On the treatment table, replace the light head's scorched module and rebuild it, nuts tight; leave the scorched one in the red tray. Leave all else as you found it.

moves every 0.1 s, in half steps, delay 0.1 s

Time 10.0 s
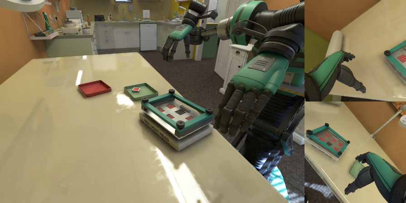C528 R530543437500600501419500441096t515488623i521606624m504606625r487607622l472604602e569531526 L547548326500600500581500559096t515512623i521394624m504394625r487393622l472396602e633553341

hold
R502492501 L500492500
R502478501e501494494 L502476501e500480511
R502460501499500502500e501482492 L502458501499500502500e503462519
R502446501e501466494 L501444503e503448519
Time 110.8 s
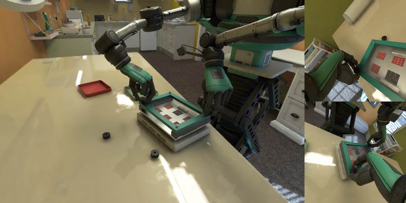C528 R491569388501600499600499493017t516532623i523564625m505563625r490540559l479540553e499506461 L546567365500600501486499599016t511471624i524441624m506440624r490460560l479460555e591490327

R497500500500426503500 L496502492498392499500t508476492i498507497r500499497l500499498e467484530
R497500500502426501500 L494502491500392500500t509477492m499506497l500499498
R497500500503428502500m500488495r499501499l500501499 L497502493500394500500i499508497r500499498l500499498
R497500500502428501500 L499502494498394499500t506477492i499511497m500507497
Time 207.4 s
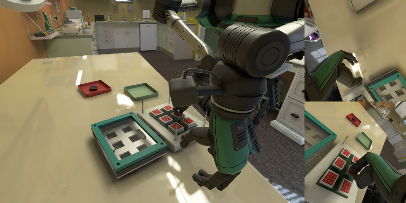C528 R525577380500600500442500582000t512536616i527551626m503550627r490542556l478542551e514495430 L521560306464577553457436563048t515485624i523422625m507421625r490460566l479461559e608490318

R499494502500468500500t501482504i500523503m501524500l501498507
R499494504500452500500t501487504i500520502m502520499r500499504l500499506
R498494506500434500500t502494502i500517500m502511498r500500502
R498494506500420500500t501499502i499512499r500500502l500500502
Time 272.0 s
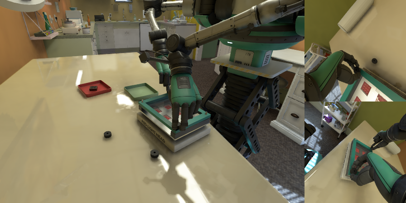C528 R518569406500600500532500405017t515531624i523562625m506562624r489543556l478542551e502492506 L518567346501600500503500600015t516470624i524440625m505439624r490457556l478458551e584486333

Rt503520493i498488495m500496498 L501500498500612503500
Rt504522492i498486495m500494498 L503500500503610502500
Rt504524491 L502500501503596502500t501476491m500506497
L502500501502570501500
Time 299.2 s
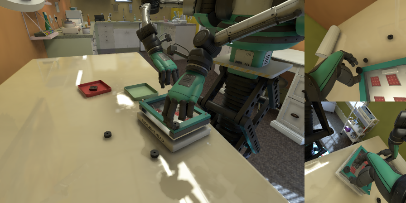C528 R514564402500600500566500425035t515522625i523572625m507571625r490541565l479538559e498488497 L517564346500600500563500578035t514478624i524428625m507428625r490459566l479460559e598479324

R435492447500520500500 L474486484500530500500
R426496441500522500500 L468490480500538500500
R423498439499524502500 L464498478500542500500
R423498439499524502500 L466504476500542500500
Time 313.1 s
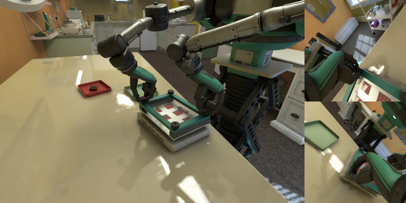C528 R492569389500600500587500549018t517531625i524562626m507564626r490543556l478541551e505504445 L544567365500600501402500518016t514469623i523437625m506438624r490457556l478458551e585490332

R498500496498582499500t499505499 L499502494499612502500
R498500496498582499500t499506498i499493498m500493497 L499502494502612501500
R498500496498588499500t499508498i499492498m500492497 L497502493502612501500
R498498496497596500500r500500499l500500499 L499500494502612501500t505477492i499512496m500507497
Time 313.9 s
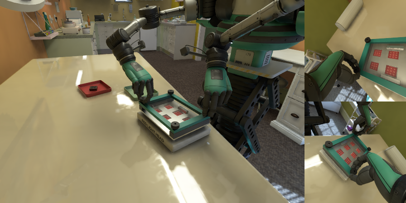C528 R492569389500600501568501426017t517530625i524561625m507562625r490543557l478542551e497505481 L545568364501600499526500597016t514470624i523438624m506439624r490457556l478458551e590476329

R498488496496576499500m500494497 L499496502504606501500e607502445
R498486496496552499500m499493497 L500492503503602502500e628536439
R498488496497526500500 L500488503502580504500e613544454
L499486502500554503500e577532473
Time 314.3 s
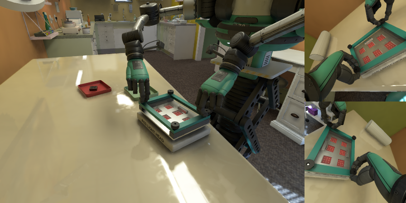C528 R491569388500600500517500402018t515529625i524560625m507562625r489543556l478542551e498501492 L544567364501600500586499551016t515469624i524438625m506439624r490457556l478458551e611476319

L498488503500528503500e544518489
hold
hold
Rt502512497m500495498
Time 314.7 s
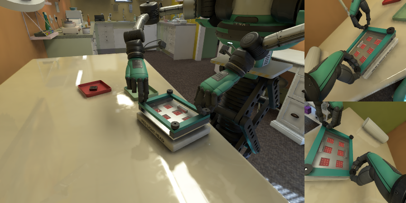C528 R491568388500600500514500401017t514529625i524560625m506561625r489543556l478542551e498500492 L544567364500600499596500527016t516469624i524437625m506439624r490457556l478458551e621480316

Rt501508498i499497499m500497499 Lt502484495i498509497m500504498
Rt500502500i500499500m500499500 L499492502500496500500t500495499i500503499m500501499
R503498502t500499500i500501500m500501500 L499494502500494500500t500501500i500499500m500499500e501510498
Rt500499500i500501500m500501500 L499494502500494500500i500498500m500498500e504520498
Rt500498500i500502500m500502500 L502498501500488500500t501500499i500497500m500497500e500516497
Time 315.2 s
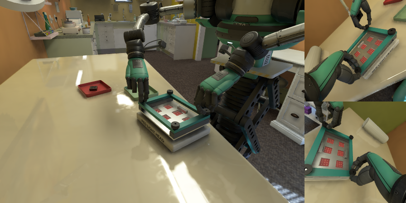C528 R491568388500600499514499401019t514527625i524561625m506562625r489543556l478542551e498500492 L544566364500600499596500529019t515472625i524437625m506439624r490457556l478458551e621481316

R499500502t500498500i500503500m500502500 L500500500500474500500t501501499i500497500m500497500
R499500502501496498500t500495500i500508500m500507500r500499502l500500501 L500500500500454500500t501506500i500493501m500493501r500501502l500501501
R499500502501482498500t500494500i500510500m500509500r500498503l501498503 L500500500501426498500t500508500i500494500m500492501r500502504l500501502
R500500500500462500500t501496500r500498507l501498505 L498500499501402498500i500495500r501503505l501502506e402520529
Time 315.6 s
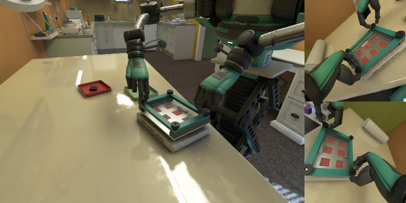C528 R491567388500600500515500401025t514525625i524564625m506565625r489543556l478542551e498500492 L544566364500600500588500547025t516474624i524433625m506434624r490457556l478458551e618484316

R497500500502434501500r500500504l501499503 L498502499498392499500t499503501r500501506l501501503e392518539
R499500502502412501500r500500503l501498503 L498502499497390498500l501502505
R500496497500402500500r500500502l501499503 L498500499500390497500t500499500m500499500r500500502l501501504e417514545
R501500498500398500500 L502504497500388497500r500500502l501501503e423476551
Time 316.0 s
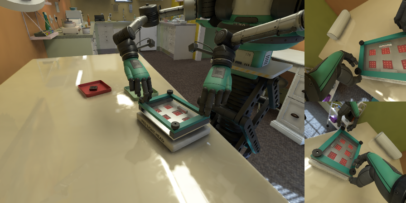C528 R491567389500600501557501418037t515521625i524572625m506573626r490542562l478539556e497503485 L544566364500600500531500595037t515480625i524428625m506428625r490459563l478460556e598489323

R501498498499402502500r500500502 L502500497497386498500r500500502l500500502e431452554
R498498499499408502500r500500502l500500501 L502498497497384498500r500500502l500500501e451468542
R499502502502416501500l500500501 L501500498500386497500r500500502e467488530
R498500499503422502500 L501500498501386498500e486498512
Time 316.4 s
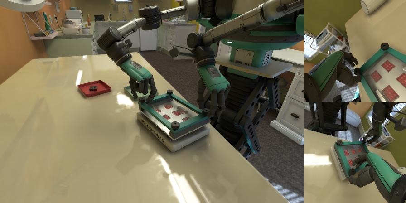C528 R491567388500600499597499475037t515521625i524572625m506573626r490541564l479539558e498505465 L544566364500600500451500587036t515479624i524428625m506427625r490459565l478461559e584484333

R498500499502424504500r500499501 L501500498500386500500
R498498499500424503500 L501500498500386500500
R499500502500424503500 L503500500500386500500
R500498500502426504500 L503500500500386500500e536514469
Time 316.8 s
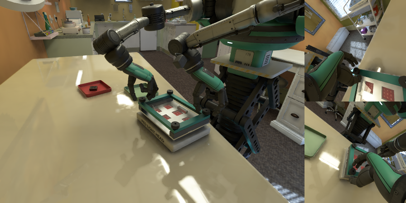C528 R491568388501600499595499532037t515521625i524572625m506573626r490540566l478538559e503504449 L544566364500600500402500521036t515479624i524428625m506427625r490460566l479461560e584486333

R499500502502426504500 L502502501500388500500
R500500500502424501500 L500502500500388500500e561520458
R500500500502424501500e510480478 L502502501500388500500
R500500500502426501500 L502502501502394501500
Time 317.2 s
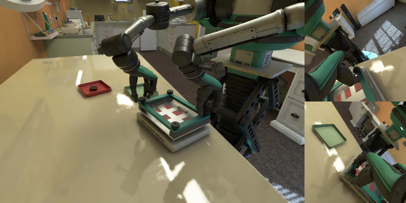C528 R491568388501600500563500577037t515521625i524572625m506573626r490540566l478538559e507502441 L544566364500600500419500441036t515479624i524428625m506427625r490460566l479461560e593490326

R499500502502426501500e501474496 L502504501500416503500
R502500501500424500500 L502504501500444503500
R499498502500422500500 L502500501502472501500
R499500502500418500500 L502500501500490500500
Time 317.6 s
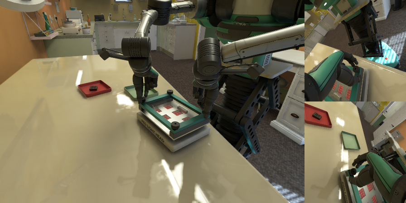C528 R491567388500600500512500599037t515521625i524572625m506573626r490540566l478538559e507496440 L544567364500600500469500405036t515479624i524428625m506427625r490460566l479461560e607491319

R499502502500410500500
R502502501500404500500 L500500500
R502502501500400500500
R502502501500402500500
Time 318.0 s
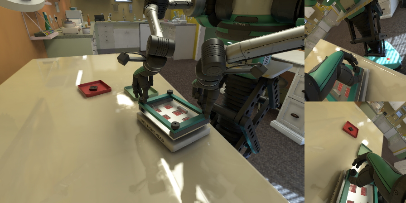C528 R491568388500600500448500586037t515521625i524572625m506573626r490540566l478538559e504490445 L544567364500600500473500404036t515479624i524428625m506427625r490460566l479461560e608491318

R503504502500424500500
R502504501500450500500
R500502500500474500500
hold
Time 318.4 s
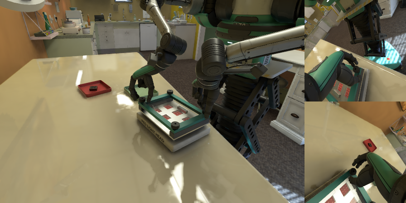C528 R491569388500600500410500544037t515521625i524572625m506573626r490540566l478538559e500485453 L544567364500600500473500404036t515479624i524428625m506427625r490460566l479461560e608491318

hold
L499500502
L499500504
L498498506
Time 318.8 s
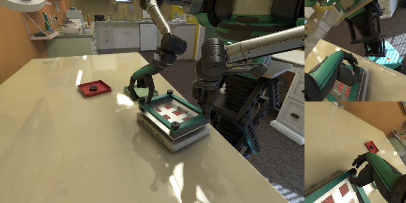C528 R491569388500600500408500540037t515521625i524572625m506573626r490540566l478538559e500484454 L544567364500600500473500404036t515479624i524428625m506427625r490460566l479461560e608491318

L499498504
hold
hold
R500498500500502500500t500505500i499497500m501497500 Lt500498500i500502500m500502500
R500498500500504500500t500507500i499492500m501491500 Lt500492500i500508500m500508500
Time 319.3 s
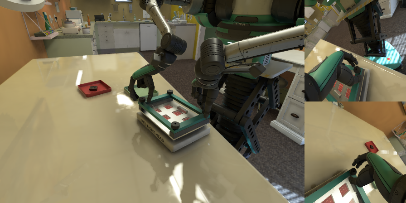C528 R491569388500600500408500540037t515521625i524572625m506573626r490540566l478538559e500484454 L544567365500600500473500404036t515479624i524428625m506427625r490460566l479461560e607491319

R500500500500506500500i500490500m500489500 L499500502t500497500i500503500m500503500
R500500500500510500500t500506500i500495500m500494500 Lt500493499i500503499m500503499r500500499l500500499
R500500500500524500500t500502500i500499500m500499500 Lt499500500i500501500m500502500r500501500l501500500
R500500500500540500500t501509497i499498499m500498498r500500499 Lt500497500i500503500m500504500r500501500
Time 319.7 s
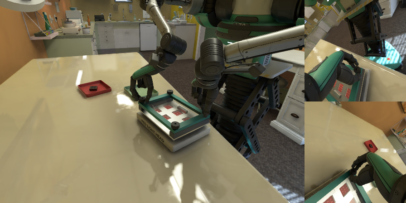C528 R491569388500600500411500545022t515527625i524564625m506563626r490540566l478538559e500485453 L544567365500600500473500404026t515474624i524432625m506432625r490460566l479461559e607491319

R500500500500566500500t502517495i499494498m499493497r500500497l501501498 Lt500503501r500500501l500500501
R498498499500590500500t502522492i499491497m499491496 Li500504500m500504500
R497498500500600500500t503523492i499490497m500491496r500500497l501501497e522526452 Lt500499500i500499500m500500501
R497498500500598500500t504523491r500500497 L500500500500504500500t501488497i499504499m500504498r500500498l500500498
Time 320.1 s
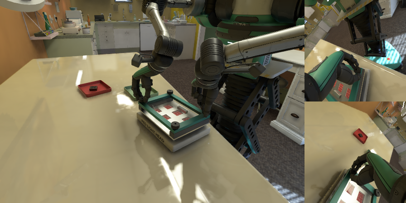C528 R491569388500600500440501580017t514530624i523563625m506562624r490540564l479539557e503490446 L544567365500600500473500404023t515474625i524436625m506436625r490460566l479461560e607491319

R497496500500590500500t504524491i498489496m500490496l500500498 L500500500500518500500t502478493i499508497m500508496r500500497l501500497
R497496500500582500500t505524492r500500497l500500498 L500500500500536500500t502475492i499511497m500511495
R496496502500578500500t505523492i498488496m499489496l500500498 L500498500500564500500t502478492r500500497l501499497
R497496500499576502500r500501497l500501498 L500498500500588500500i498511497m499511496r500500497
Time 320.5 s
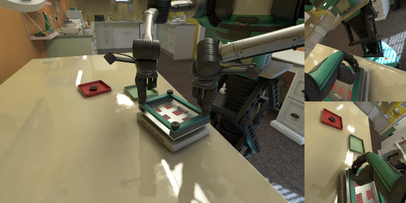C528 R491569388500600500503500600016t513531624i524562625m506562624r490540561l479540555e507496440 L544567365500600500460500408017t516469623i524437625m506437624r490460564l479461557e604492320

R497496500499574502500 L500500500500600500500t502478492l501500498
R497496500500574500500t505522493i498489497m500490496r500501498l500501498 L500498500500604500500i498512496r500500497l500500498e434488542
R497496500500574500500t505520493i498490497m500491496r500501498 L501498498498604499500l500500498
R497496500497574500500t504519493l500501498 L500498497498604499500t501486495i499509497m500507497r500499497l500500498
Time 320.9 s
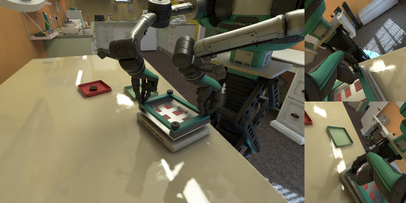C528 R491569388500600501555499583016t514531624i524562625m506562625r490541558l478541553e508500439 L544567365500600501410500456016t515469624i523436625m506438625r490460561l479460555e590491327

R499496502497574500500t503517494i498491497m500492497r500501499 L500498497500604500500t502483494i499509497m500509496r500499497l500499498
R499496502500574500500t503515495m500493497r500501499 L500498497500602500500t502481494i499510497m500510496l500499498
R499496502500574500500i498492497 L500498497500602500500t503478492i499511496m500511495r500499498
R499496502497574500500t504516495e470496564 L500498497500604500500l500499499
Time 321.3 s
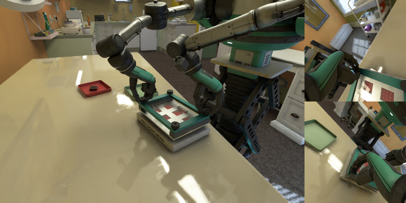C528 R491569388500600501590500543017t514531624i524562625m506561625r490542556l478542551e504502446 L544567365501600501405500531017t514469624i523437625m506437625r490459557l479459552e583488334

R500496500497574500500t504517494i498491497 L498498499500604503500i498510497r499499499e498464506
R500496500498576499500t504520493i498490496m500492496 L500498500500604503500t504477492i498508497r499498499
R500496500498582499500t503522492i498489496m500491496e481508587 L501498498502604501500
R500496500498588499500t503524492i498488496m500490496 L501498498502604501500
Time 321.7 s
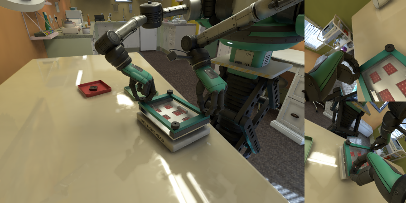C528 R491569388500600500599500489017t515531624i523563625m506561625r490543556l478542551e499502460 L544567365500600500454500589016t514469624i523439624m506437625r490458556l478458551e582482335

R502496501499596502500t503524491 L500498500502602501500
R502496501499602502500 L500498500502602501500
R502496501498604499500 L502498501502604501500
R503496500497600498500t504522492e502464574 L502498501502604501500
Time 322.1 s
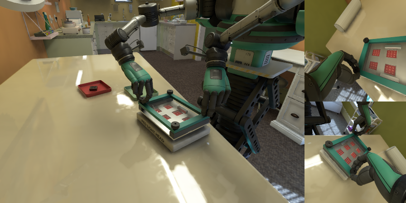C528 R491569388499600501569502428016t514531624i523563625m506561625r490543556l478542551e497502479 L544567365501600499528500596016t515470624i523439624m506438624r490457556l478458551e589474331

R503496500497580500500 L500496503503604502500e599500445
R503496500497554500500t504521493i498489496m500491496 L499496504503598502500e624544431
R504496498497526500500t503520493 L500496503503578502500e609556449
Rt503519494m500492497 L499494504502552504500e578540469
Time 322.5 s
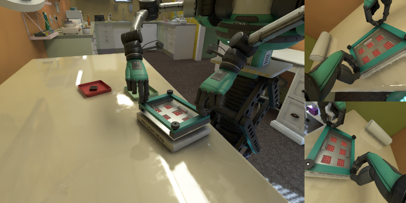C528 R491569388500600501518501402016t515531624i523563625m506561625r490543556l478542551e497495490 L544568365501600499586500550016t515470624i523438624m506438625r490457556l478458551e609474320

Ri499490497 L498494503500526503500t503480493i499507498m500509496
R503496500500500500500 L498494503502510501500t503478492i499508498m500510496
Ri499491497 L498494503502502501500t503477492i499509498
Lt503477491
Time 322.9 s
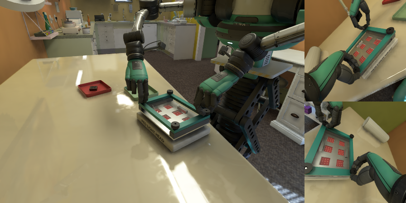C528 R491569388500600500514500401016t515530624i524562625m506561625r490543556l478542551e497495490 L544568364500600499596500527016t515470624i523438624m506438625r490457556l478458551e619479316

Rt502514496i498494498m500495498 Lt502482494i499506498m500508497e500504500
R504494501t501505499i499498499m500498499 L498494503500496500500t501494499i500502499m500503499e505512496
Rt500499500i500501500m500501500 L499492502t500501500i500499500m500499500e504510498
R503494500t500499500m500501500 L499492502502492501500t500501500i500498500m500499500e504510498
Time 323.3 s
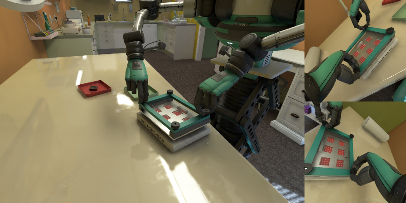C528 R491569388500600501514501401018t514530624i524563625m506562625r490543556l478542551e497494490 L544568364500600499596500528017t515470624i523439625m506437625r490457556l478458551e620481316

R503492500t500498500i500501500m500502500 L500494500502488501500t500501500i500497500m500498500e500516500
Rt500498500i500502500m500502500 L501494498500476500500t500501500i500497500m500497500
R502496501500496500500t501495500i500506500m500506500r500499501l500499501 L501498498501462498500t500505499i500494500m500494499r500501501l500501501
R499498502500482500500t501493500i500508501m500510500r500497503 L498500499501436498500t500507500i500493501m500493500r500501502l500500503
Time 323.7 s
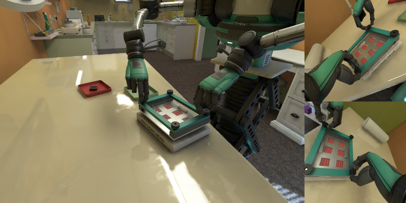C528 R491568388500600500514500401022t514527625i524564625m506564625r490543556l478542551e497494490 L544566364499600500593501538022t515473624i523436625m506435625r490457556l478458551e619483316

R499500502500464500500m500507500r500498506l500499504 L498500499498412499500t500505500i500494501m500494500r500502506l500501503
R498500499500436500500t500497500 L498500499498402499500r500501504l501502506e403516534
R497498500500412500500i500501500l501499506e498534447 L498500499498400499500i500498500r501502504
R498498499499400502500r500500502 L500500497498398499500r500502503l500500503e421524540
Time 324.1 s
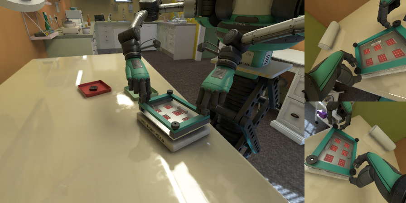C528 R491568389500600501540501408037t515521625i524572626m506573625r490540561l478540554e497497487 L544566364500600500557500582035t515479624i523429626m506428625r490459561l478460555e604487320

R501502498499396502500r500500502l501499504 L501504498500398497500r500501503l500500502e425500545
R500498497500400500500r500500502 L501502498500398497500e430462551
R500498500502408501500r500500502 L501500498500396497500r500500502e442462548
R499498502500416503500r500500502 L501498498498394499500r500499502l501500501e460474536
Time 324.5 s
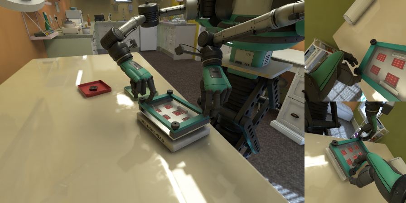C528 R491568388501600500592499460037t515521625i524572626m506573625r490540564l479539559e497502469 L544566364500600500485500599036t515479624i523428625m506428625r490461564l478461559e588486329

R499502502502422504500 L501500498498394499500
R497498498502424504500 L498498499498396499500
R498500499502424504500 L501502498501398498500e505526493
R498498499500426503500 L501500498500398500500
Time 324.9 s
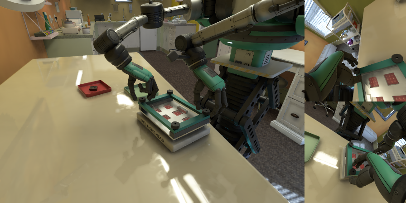C528 R491568388501600499598499518037t515521625i524572626m506573625r490540566l479539559e501502452 L544566364500600499420500560036t515479624i523428625m506428625r490460566l479461560e582486334

R497500500500426503500 L501498498500398500500
R499500502503426502500 L502500501500398500500
R500500500503426502500 L502500501500396500500
R500498500500426503500 L502502501499396502500
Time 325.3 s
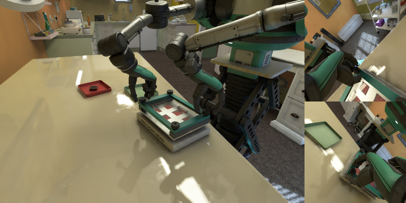C528 R491568388501600500574500567037t515521625i524572626m506573625r490540566l479539559e506501442 L544566364500600500401500488036t515479624i523428625m506428625r490460566l479461560e587491330

R500498500499424502500 L501502498499398502500
R500500500502424501500 L502502501502398501500
R499500502502426501500 L503502502502402501500
R502500501500422500500 L502502501499422502500
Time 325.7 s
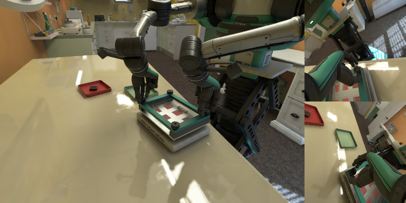C528 R491568388500600500527500596037t515521625i524572626m506573625r490540566l479539559e507497439 L544567364500600500437500422036t515479624i523428625m506428625r490460566l479461560e599494322

R500500503500418500500 L502502501499448502500
R500500503500410500500 L500502503502472501500
R499502502500402500500
R500504500502398501500
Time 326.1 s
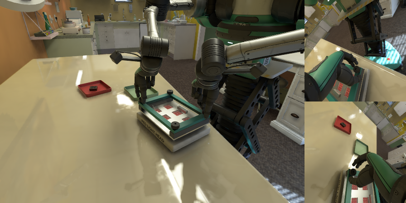C528 R491568388500600500466500594037t515521625i524572626m506573625r490540566l479539559e505492443 L544567364500600501476501403036t515479624i523428625m506428625r490460566l479461560e609494318

R502504501502400501500
R503502502500420500500
R502502501500444500500
R500502500500472500500
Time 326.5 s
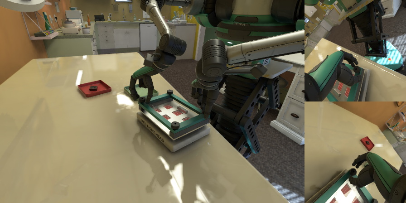C528 R491569388500600500413500549037t515521625i524572626m506573625r490540566l479539559e501485452 L544567364500600501476501403036t515479624i523428625m506428625r490460566l479461560e609494318

hold
R500498500500500500500
hold
Rt500503500i500497500m500498500 Lt500498500i500502500m501501500
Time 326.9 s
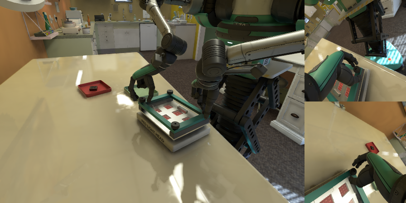C528 R491569388500600500407500538037t515521625i524572626m506573625r490540566l479539559e500484454 L544567364500600501476501403036t515479624i523428625m506428625r490460566l479461560e609494318

R500500500500502500500t500509500i500494500m500492500 Lt500492500i500508500m501507500
R500500500500504500500t500511500i500494500m500489500 Lt500495500i500506500m500505500
R500500500500506500500t500505500i500494500m500495500 Lt500493499i500503499m500503499r500500499l500500499
R500500500500510500500i500498500 L500500503t499500500i500502500m500501500r500500501l500501500
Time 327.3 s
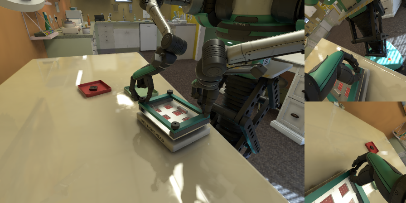C528 R491569388500600500408500539023t515527625i524567626m506564625r490540566l479539559e500484454 L544567364500600501476501403025t515473624i523434625m506433625r490460566l479461560e609494318

R500500500500522500500t501507498i499497499m500499499 Lt500497500i500505500m500504500r500500501
R500500500500538500500t502516495i499494497m500494497r500500497l500500498 Li500503501m500503501r500500501
R498500499500564500500t503524492i499490497m499490496l501500497 Lt500496500i500503500m500504500
R497498500500588500500t503524491i499490497m499491496r500500497 Lt501495499i500503499m500501499r500500499
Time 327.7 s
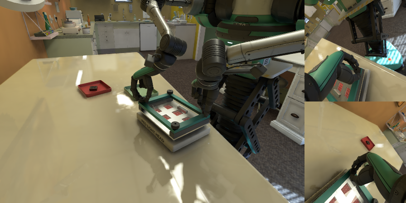C528 R491569388500600500419500559018t514530624i523563624m506563624r490540564l479539558e501486451 L544567365500600501476501403020t515471624i524436626m506435625r490460567l479461560e609494318

R497498500500600500500t504524491i498489497m499490496r500500497l501501497 Lt501488497i499507498m500504498r500500497l501499498
R497498500500600500500t504524491r500500497 L500500500498502499500t502483495i499509497m499507497l501500497
R497496500500594500500i498489496l500500498 L499498502500516500500r500500497
R496498502499586502500i498488496r500500497l500500498 L499498502500534500500t502483495i498511497m500509497r500500497l501500497
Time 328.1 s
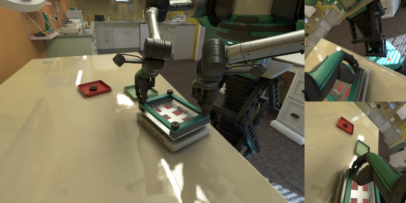C528 R492569388500600500477500597016t513531624i523563625m505561624r490540560l479540555e505494442 L544567364500600500474500403017t515469624i524437625m506436625r490460564l479461558e609494318

R496498502499578502500t505524491l500500498 L500500500500562500500t501483494r500500497
R497496500498576499500 L500500500500588500500t501481494m500509497r500500497l500500497
R497496500498576499500r500501498l500501498 L498500499500600500500t502484495i498510497m500508497r500500497l500500498
R497496500500574500500 L498500499500604500500t502485495l500500498e433488541
